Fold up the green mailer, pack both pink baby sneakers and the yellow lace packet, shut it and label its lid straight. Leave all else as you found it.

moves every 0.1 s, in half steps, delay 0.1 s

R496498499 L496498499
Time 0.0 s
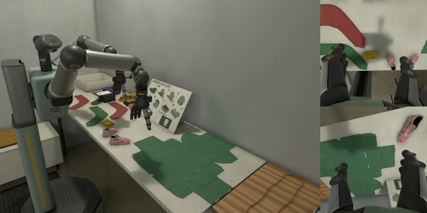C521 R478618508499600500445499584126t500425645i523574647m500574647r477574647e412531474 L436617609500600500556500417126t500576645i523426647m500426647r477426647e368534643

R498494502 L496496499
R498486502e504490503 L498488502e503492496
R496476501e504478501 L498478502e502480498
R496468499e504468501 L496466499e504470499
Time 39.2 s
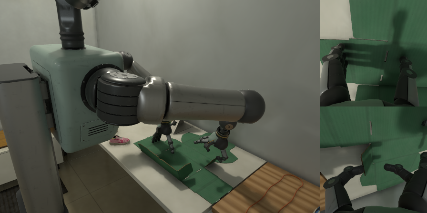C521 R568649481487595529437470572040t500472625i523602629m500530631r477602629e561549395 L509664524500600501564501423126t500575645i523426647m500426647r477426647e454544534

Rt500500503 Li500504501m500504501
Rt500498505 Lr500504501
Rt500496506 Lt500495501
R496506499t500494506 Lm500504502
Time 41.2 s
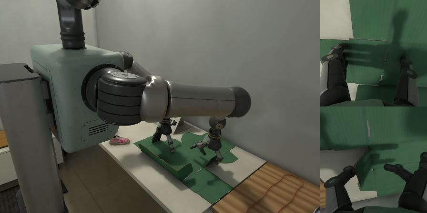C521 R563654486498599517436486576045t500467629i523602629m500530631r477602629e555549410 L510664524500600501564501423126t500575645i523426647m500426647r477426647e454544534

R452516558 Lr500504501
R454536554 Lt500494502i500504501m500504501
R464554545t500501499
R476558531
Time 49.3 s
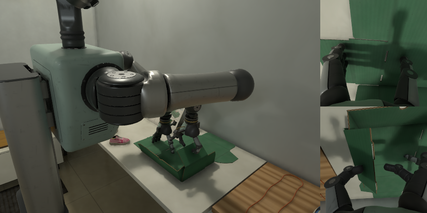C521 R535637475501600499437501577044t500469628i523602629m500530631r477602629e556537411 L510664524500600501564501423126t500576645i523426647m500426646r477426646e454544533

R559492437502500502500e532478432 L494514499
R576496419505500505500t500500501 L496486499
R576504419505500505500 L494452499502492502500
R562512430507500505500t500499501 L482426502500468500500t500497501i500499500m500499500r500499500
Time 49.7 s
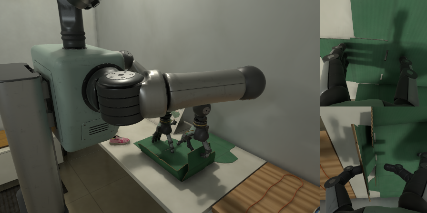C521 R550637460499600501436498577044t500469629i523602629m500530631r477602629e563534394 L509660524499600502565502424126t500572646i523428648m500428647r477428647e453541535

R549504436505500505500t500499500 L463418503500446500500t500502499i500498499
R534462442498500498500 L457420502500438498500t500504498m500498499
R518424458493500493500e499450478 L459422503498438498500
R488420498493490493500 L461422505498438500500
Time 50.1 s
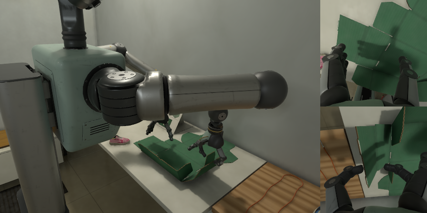C521 R558630448499600502436498577044t500468629i523602629m500530631r477602629e565529380 L502642525500600501592501460126t500574645i523427647m500427647r477426647e440533542

R461440537496480497500 L465428503498444500500
R451456560498476500500e480454572 L471436504498450500500
R454470558498478500500e478458572 L475448503500460500500
R471484534500488500500e486480543 L486472500500478500500
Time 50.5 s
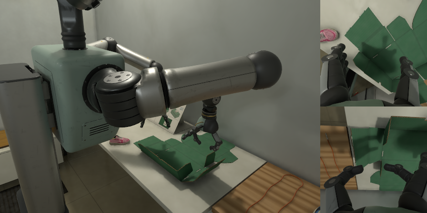C521 R549620458501600500425501566044t500468629i523602629m500530631r477602629e561519391 L495628525501600500600499496126t500575645i523426647m500426646r477426647e431528545

L494492497
R501500496
hold
hold
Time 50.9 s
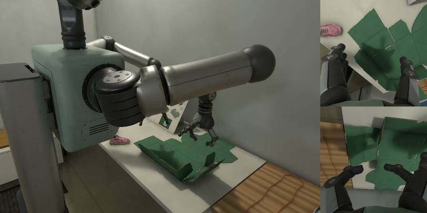C521 R548619459500600500424500565044t500468629i523602629m500530631r477602629e561519393 L495627525500600500600500499126t500575645i523426647m500426646r477426647e430527545

hold
R496498497 L496502499
hold
hold
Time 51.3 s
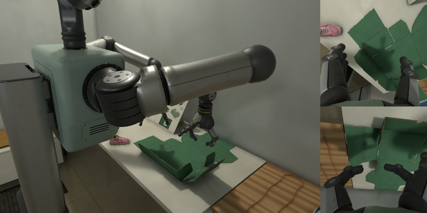C521 R548619459500600500424500565044t500468629i523602629m500530631r477602629e561519392 L495628525500600500600500499126t500575645i523426647m500426646r477426647e430527545

hold
Rt500498503i500499502m500502503r500499502
Rt500491510i500492507m500512511r500492507
Rt500472517i500481513m500528516r500481513
Rt500465514i500475515m500535512r500475515
Rt500467507i500479511m500530505r500479511
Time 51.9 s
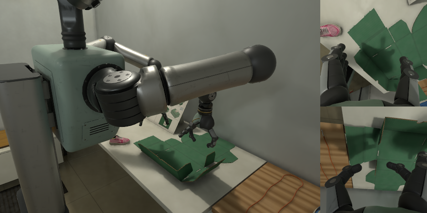C521 R548619459500600500424500565079t500453642i523591638m500550645r477591638e561519392 L495628525500600500600500499126t500575645i523426647m500426646r477426647e430527545

Ri500487506r500487506
Rt500489499m500507500
Rt500496499m500503500
Rm500501500
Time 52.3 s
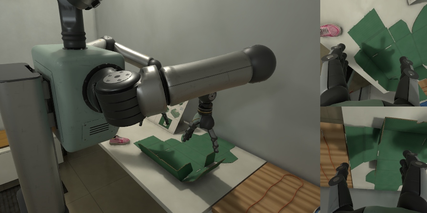C521 R548619459500600500424500565126t500425645i523574646m500574647r477574646e561519392 L495628525500600500600500499126t500575645i523426647m500426646r477426647e430527545

Li500498499r500497499
Li500489495r500489495
Li500483491r500486493
Li500478487r500478486
Li500485491r500481487
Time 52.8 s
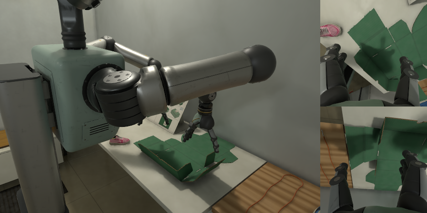C521 R548619459500600500424500565126t500425645i523574646m500574647r477574646e561519392 L495628525500600500600500499126t500576645i523411639m500426646r477413640e430527545

Li500488492r500485489
Li500492494r500493495
Lr500496497
Ri500499501m500499500r500499501 L498498498500498500500t500499500m500501500
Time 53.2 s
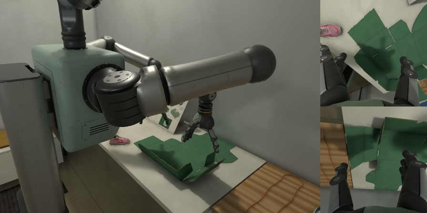C521 R548619459500600500424500565126t500425645i523574646m500574647r477574646e561519392 L495628525500600500600500499126t500576645i523399630m500426646r477398629e430527545

R480514515500490500500t500503500i500495501m500496500r500495501 L493502489498484502500t500495500m500504500
R452538544500474500500t500507500i500492500m500493500r500492500 L483508474496460501500t500492500m500508500
R435554564500464500500t500510500i500489500m500491500r500489500 L480512467494448501500t500490500m500510500e494514503
R428558569500462500500t500508500i500497500m500496500r500497500 L480512469494450501500t500489500m500511500
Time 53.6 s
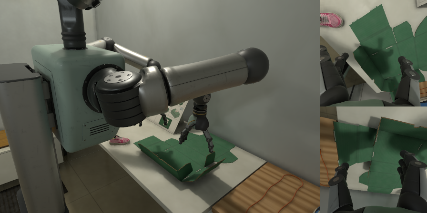C521 R540627468500600500414500552117t500431646i523566647m500567647r477566647e558523404 L492630521500600497597501524116t500568645i523397629m500434647r477397629e429529546

R438554558500468498500t500507502i500498501m500496501r500498501 L480512471494454501500t500490500m500511500
R449552546502474498500t500497500i500499500m500499500r500499500 L482510469494456501500t500492500m500511500
R468552526502484500500t500499499i500497499m500496499r500497499 L484508468494454501500t500494500m500511500
R489550505t500501498m500497499e489528521 L484508468494454503500t500494500m500511500
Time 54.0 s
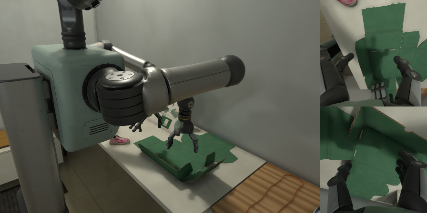C521 R529639478500600500406500534111t500434646i523563647m500563647r477563647e552531418 L488632515501600492583504556093t500558645i523397629m500447647r477397629e426533547

R503550494t500503499i500498500r500498500 L484510468494456503500t500493499m500511496
R505550493502502500500t500503500m500498500 L484510468496456501500t500492500m500512492
R503550494t500512502i500493501m500493501r500493501 L482510469496456501500t500492500m500512488
R501550496t500501500i500499500m500500501r500499500 L482510469494454501500t500491498m500511487
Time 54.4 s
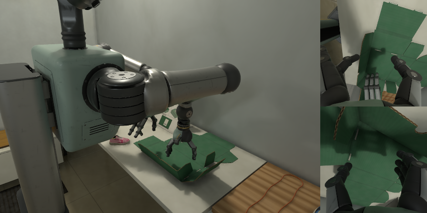C521 R529650478500600500406500535103t500438646i523560647m500559647r477560647e551538419 L485635508502599489559507580070t500551645i523397629m500463639r477397629e423537547

R499552496t500502500i500499500m500499500r500499500 L484510470494454501500t500491495m500504493
R501552496t500497498i500502499m500503499r500502499 L482510469494454501500t500491492m500503496e486514502
R500544498t500498499 L482510467494456501500t500491489e486512502
R498532498m500502500 L482510467494456501500t500490488e490512501
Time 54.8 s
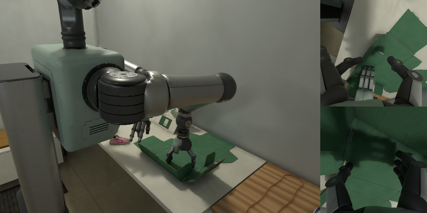C521 R529662478500600500406500535103t500439645i523559647m500559646r477559647e549545421 L481637502506599486529512595053t500539638i523397629m500469631r477397629e419541548

R499526496i500501500r500501500 L482510467494454503500t500492496i500501500m500503499r500501501e486518502
R501528496 L484510470494454501500t500493500i500503503m500513495r500503503e486520500
R501530496 L484510470494454501500t500502500i500499500m500500499r500501500
R501526496 L486512472494454503500t500500497m500497501r500500499
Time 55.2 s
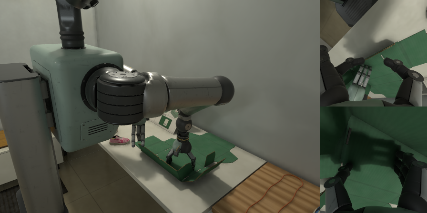C521 R529663478499600501406499535104t500438645i523560646m500560646r477560646e549547421 L477640495510598484494516598037t500531633i523399630m500476628r477399631e416544548

R501524496r500501500 L489516474494458503500t500501496m500493502r500498498
Ri500501501m500501501 L489520476496462501500t500500498
L491542481498472500500t500500499
Rt500499501i500501501m500501501 L495572489
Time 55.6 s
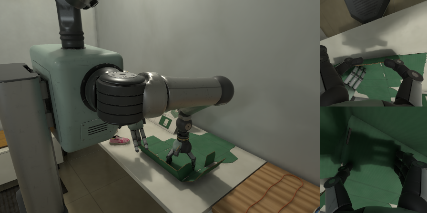C521 R529663478499600500406499534104t500438645i523560646m500560647r477561646e549547421 L474646490514598485467519592045t500532629i523398629m500470630r477397629e414550548

L502588500498500500500e505544491
Rm500502500 L507584509500504500500
L522554529
Ri500502500 L543506554500502500500
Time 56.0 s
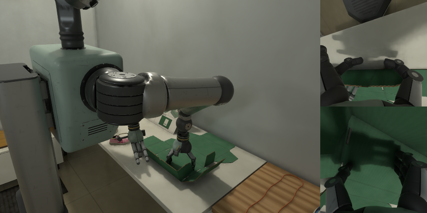C521 R529663478499600500406499534104t500438645i523560647m500560647r477561646e549547421 L476663492513598484467519593045t500532629i523397629m500470630r477397629e416558546

L553476558503520496500
Rt500498500 L545470538507550491500
L530478516510566489500e522472503
L516488502510570489500e522476501
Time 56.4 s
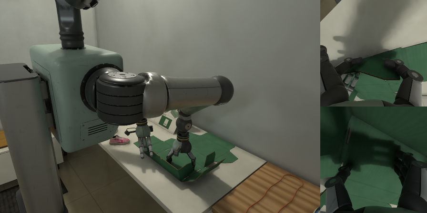C521 R529663478499600500406499534104t500439645i523560647m500560647r477561646e549547421 L485658501513598484498516599045t500532629i523397629m500469631r477397629e420553546

L513492496510572487500
L513492494510570487500
L519490482510564489500
Rm500503500 L526488469509554491500
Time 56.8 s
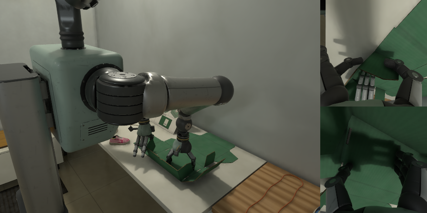C521 R529663478499600500406499534104t500438645i523560647m500560647r477561646e549547421 L488656500514598484549507587045t500532629i523397629m500469631r477397629e424550546

Rt500497500 L532486456502512498500
Ri500503500 L536488444493454509500e553508483
L532494446488424515500
L525502453490422513500m500501500
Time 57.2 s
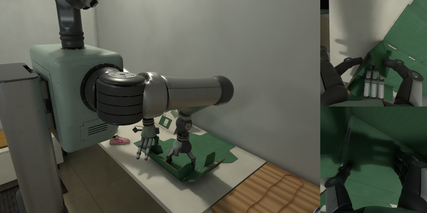C521 R529663478499600500406499534104t500438645i523560647m500560647r477561646e549547421 L495654489513598484529512595046t500533629i523397629m500469631r477397629e434552543

L518506460490424513500t500501501m500502500
L515508462488420513500t500498500i500502502m500505498r500503503
L504504488495466505500t500495499i500505505m500508497r500506505
L490496529505540495500i500506505m500508497r500506505e484478512
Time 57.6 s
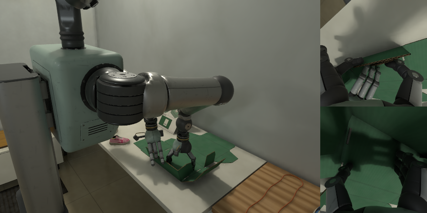C521 R529663478499600500406499534104t500439645i523560647m500560647r477561646e549547421 L498655482514598484484518597044t500534630i523399630m500471630r477399631e438557540

L479494550512584487500t500495498i500506505m500507498r500506505e469462522
Rt500496499m500503500 L477494551512592484500t500496499i500506505m500505500r500506505e465466519
L471504553510584485500i500507505m500502501r500506505e459472519
L463514562510574489500e453480518
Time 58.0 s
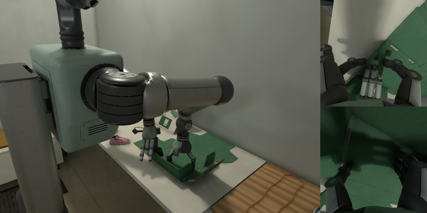C521 R529663478499600500406499534104t500438645i523560646m500560647r477561646e549547421 L493655493514598484547508588033t500528628i523406636m500477629r477406637e430550544

L465496552505534495500i500501500r500499499
Rt500496500 L476460527497476504500t500501501i500490492m500495501r500494495
Rm500504500 L494428513495452507500t500505501i500488491m500491501
L507434511495468505500r500493494
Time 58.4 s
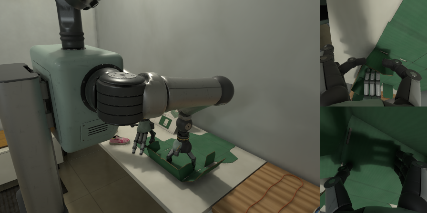C521 R529663478499600500406499534104t500438645i523560647m500560647r477561646e549547421 L487647501514598484544508589037t500528629i523402633m500474630r477406637e421545547

Rt500496500 L507466507497488504500m500496500
Ri500504500 Li500499499m500499500r500495496
hold
R500500500500500500500 L500500500
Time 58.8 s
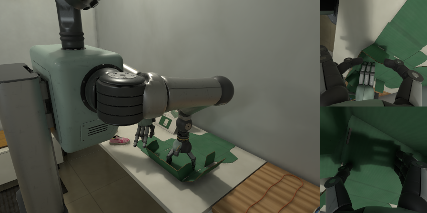C521 R529663478499600500406499534105t500438645i523560647m500560647r477561646e549547421 L488643502514598484539510591045t500532629i523398630m500469630r477404635e420543548

Li500498498r500496497
Rt500499500i500499500m500500499 Li500498498r500496497
R499500496t500502500m500498500 Lr500496496
Ri500497500m500497500 Lr500497497
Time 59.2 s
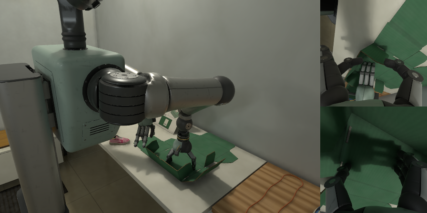C521 R530663479499600500406499534110t500435645i523563647m500562646r477561646e549547421 L488643502514598484540510591045t500532629i523399631m500469630r477400632e420543548

R499506494t500505501i500499501m500499501r500498501 L512498514498484500500r500496497
R497524490500502498500t500508502i500497501m500497501r500496501 L547496555494446503500r500497498
R498532486t500512502i500495501m500495501r500494501 L574496591491420507500r500497497
R498530488498502498500t500513502 L577502603491424507500
